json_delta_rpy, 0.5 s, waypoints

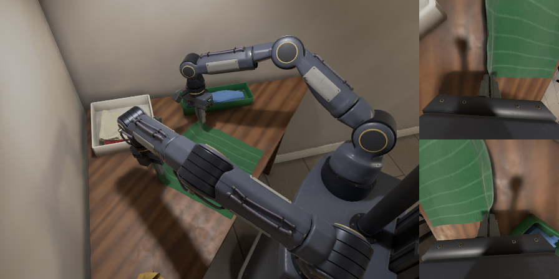R 602 -144 47, -24 8 -97, 95 -17 -25, 2. L 602 126 50, -26 -4 -97, -96 -8 26, 2. Base. Camera 225 520 889, 28 -55 -78, -87 -50 4

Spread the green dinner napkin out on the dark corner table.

{"right": {"position": {"x": -57.7, "y": -2.6, "z": 41.0}, "rotation": {"roll": 7.6, "pitch": -6.1, "yaw": 5.9}, "grip": 0.03}, "left": {"position": {"x": -62.5, "y": -0.6, "z": 45.5}, "rotation": {"roll": -5.3, "pitch": -4.3, "yaw": -2.6}, "grip": 0.03}, "base": {"forward": -0.3, "left": 0.0, "turn_left": 0.0}}
